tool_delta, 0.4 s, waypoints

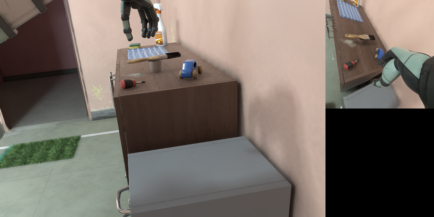R -80 78 822, -3 100 0, 62 2 78, 50, tips 15 14 124, 21 79 125, 4 80 125, -12 81 122. Camera 1067, -3 36 93, 100 9 0

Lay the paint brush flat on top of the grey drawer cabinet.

R636628524501503438502t500499500i500501500m500500500r500500500
